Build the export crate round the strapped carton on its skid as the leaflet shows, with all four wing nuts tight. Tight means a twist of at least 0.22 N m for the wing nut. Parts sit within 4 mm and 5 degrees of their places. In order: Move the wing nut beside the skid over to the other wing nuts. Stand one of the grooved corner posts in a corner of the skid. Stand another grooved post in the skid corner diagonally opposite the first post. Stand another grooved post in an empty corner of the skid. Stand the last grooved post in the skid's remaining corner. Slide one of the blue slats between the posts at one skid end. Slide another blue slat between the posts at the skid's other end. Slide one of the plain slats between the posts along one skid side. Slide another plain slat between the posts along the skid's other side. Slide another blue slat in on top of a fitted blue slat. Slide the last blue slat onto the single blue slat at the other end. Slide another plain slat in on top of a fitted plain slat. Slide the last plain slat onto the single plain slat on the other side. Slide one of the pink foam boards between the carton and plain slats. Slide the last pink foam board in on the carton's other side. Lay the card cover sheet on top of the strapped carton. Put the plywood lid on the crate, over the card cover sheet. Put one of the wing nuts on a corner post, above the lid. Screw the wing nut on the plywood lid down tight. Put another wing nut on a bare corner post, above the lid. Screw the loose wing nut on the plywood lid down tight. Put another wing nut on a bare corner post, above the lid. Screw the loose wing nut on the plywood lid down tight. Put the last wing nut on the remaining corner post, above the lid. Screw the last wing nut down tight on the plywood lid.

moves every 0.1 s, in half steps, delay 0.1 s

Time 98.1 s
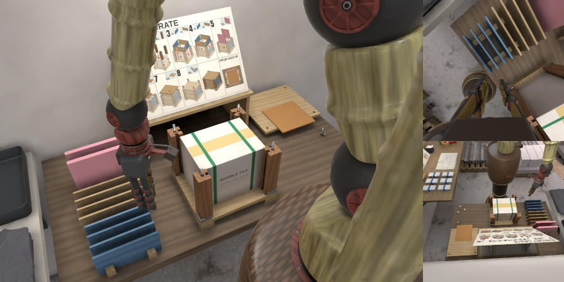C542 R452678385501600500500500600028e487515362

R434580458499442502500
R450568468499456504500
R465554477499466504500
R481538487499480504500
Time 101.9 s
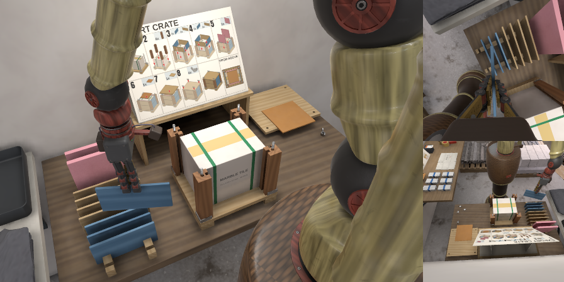C542 R450657393499600500506500600007e502499360

R582412605501586498500
R580414604501586498500
R577422601501582498500
R570446592501574496500
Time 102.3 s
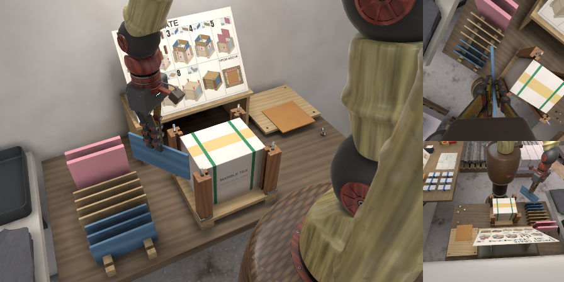C542 R466640414499600500560500580007e516492363

R560474578499564496500
R547506561501550498500
R533528545501536498500
R523548525501522498500
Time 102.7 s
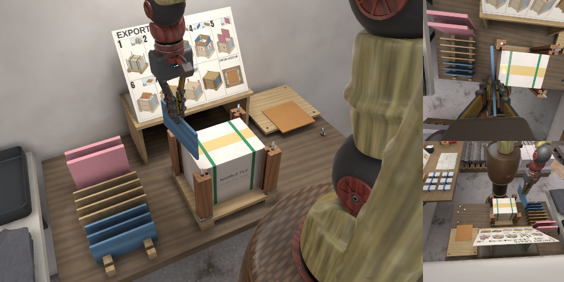C542 R476637428500600500587500550007e520494370

R511554512
R506546502503504499500
R503530499
R503512497
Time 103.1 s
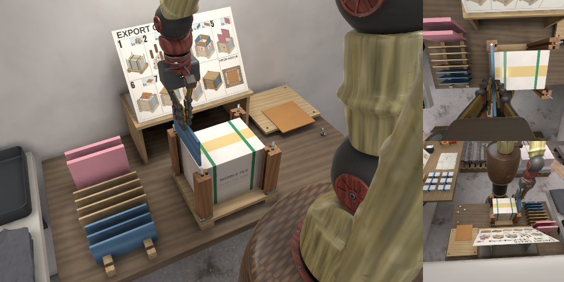C542 R478647431501600500590499543007e517499375

hold
hold
hold
hold
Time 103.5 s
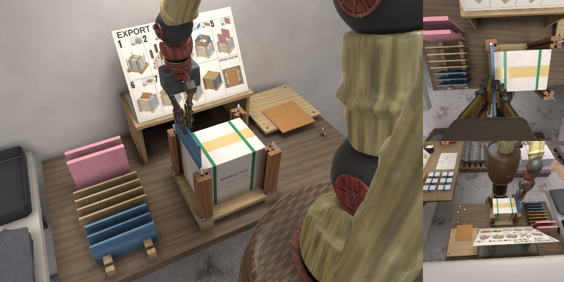C542 R478649431501600501590499543007e517499375

R500498500499500502500
R498502499
R500506500
R501508498
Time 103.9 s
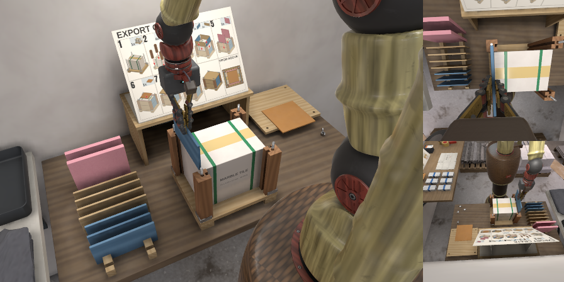C542 R478649431501600500590499543007e517499375

R503508499
R503508499
R503508499
R501504498
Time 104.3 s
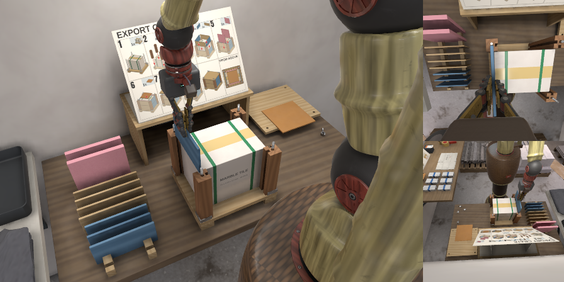C542 R478652431501600500590499543007e516501377

R501500498
hold
hold
R503504499
R503514499
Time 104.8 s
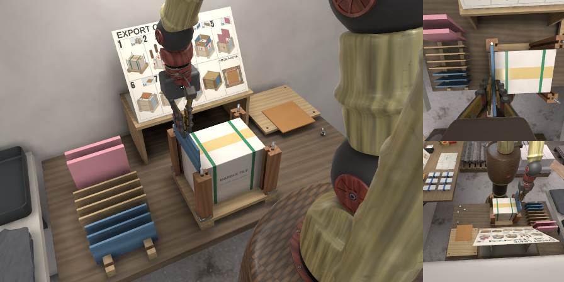C542 R478653431500600500590499543007e515501377

R503532499
R503546499
R503560497
R501562498
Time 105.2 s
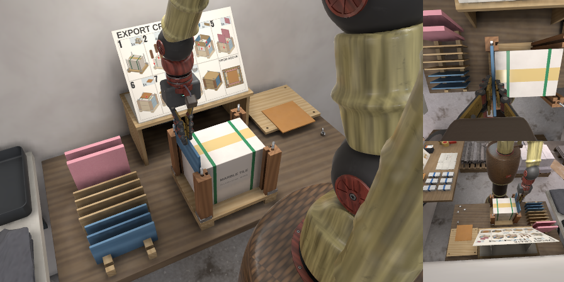C542 R478660431501600500590499543007e514505380

R501554498
R503540499
R503522499
R503510497502500501506
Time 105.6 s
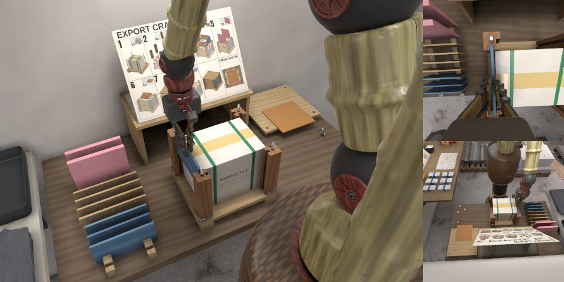C542 R478671431501600500590499543007e510513385

Re489506513
R501498498
hold
hold
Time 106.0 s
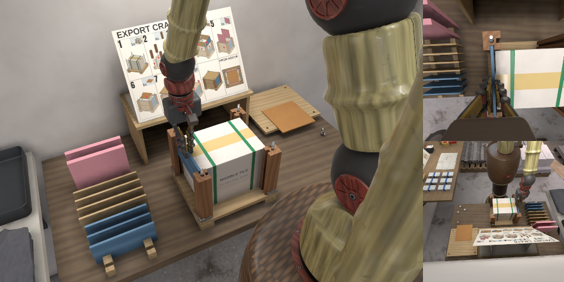C542 R478672431501600501590499543007e509513386

hold
hold
hold
R501490496500498500500
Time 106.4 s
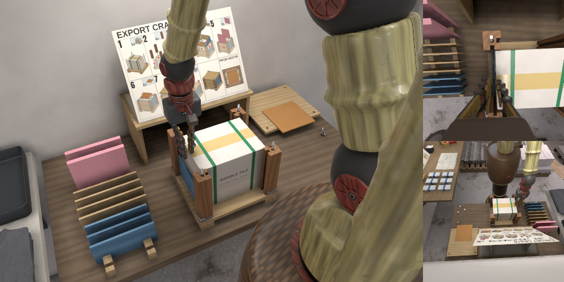C542 R477672431501600501590499543013e509513386

R498484495500496500500
R488484485499486502500
R478488473499476502500
R462496457500460500500
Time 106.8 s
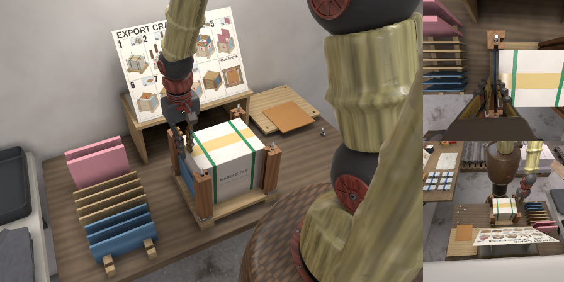C542 R475670428500600500586500551013e509511383

R448506444500448500504
R433522424500432500500
R422536414500422500506
R416546407500414500500
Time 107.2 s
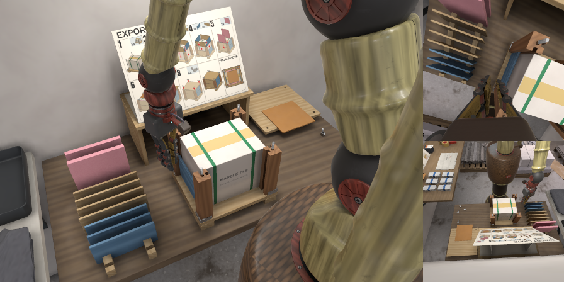C542 R465673417500600501562499579013e503512379

R412550406499412502508
R414552407499412502500
R417554410499414502500
R427556418499422502500
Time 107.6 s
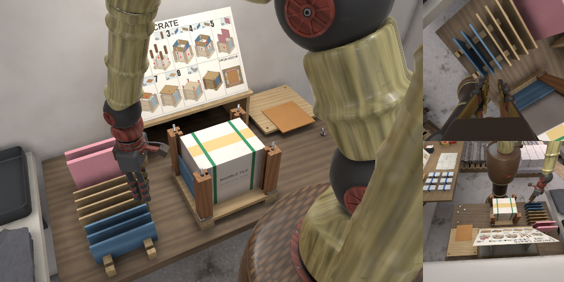C542 R445685396501600501498499600021e484522369

R438556430497434503500
R453548448497450503500
R466540463499462502500
R482528479499478502500
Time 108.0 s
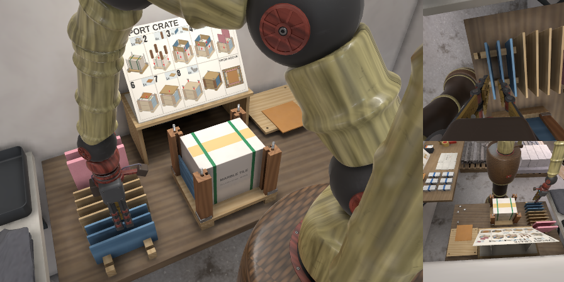C542 R434696384500600500461500592021e475531364

R491520489499490502500
hold
hold
hold
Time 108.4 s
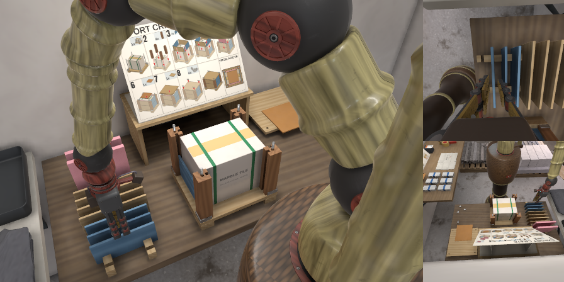C542 R433699383500600500457500590021e473534363

hold
R502504501
R502512501
R504524499
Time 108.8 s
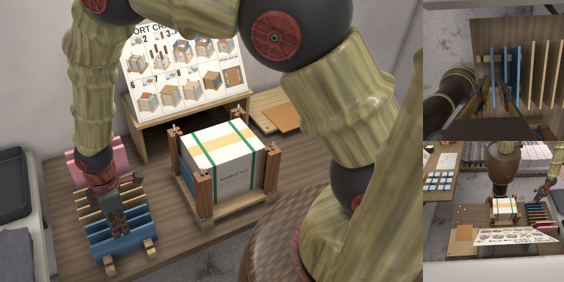C542 R433700383500600500457500590021e472535363

R504528499499500502485
R504526499
R503516499
R503506499
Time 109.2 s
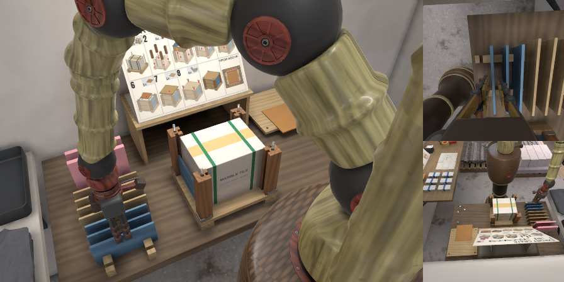C542 R433705383499600500457500590021e471539365

hold
R502496501
hold
hold
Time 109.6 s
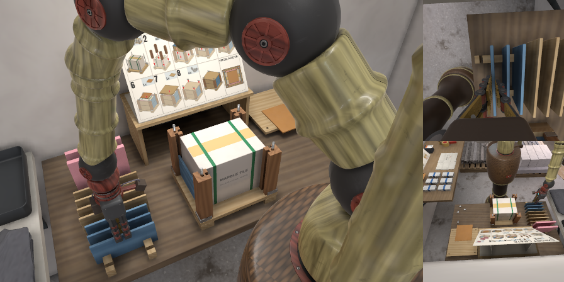C542 R433706383499600500457500590007e471540365

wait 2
R503488499
R503474499
R502452501
R502432501
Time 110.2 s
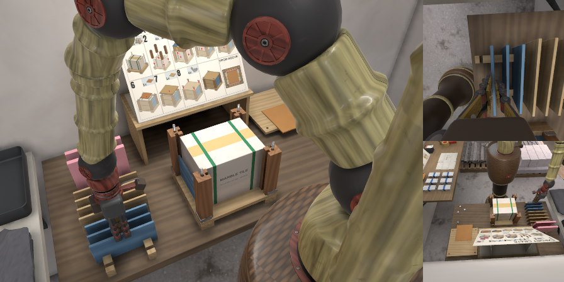C542 R433703383499600500457500590007e472536364

R504406499
R504384499
R502366501
R504358501
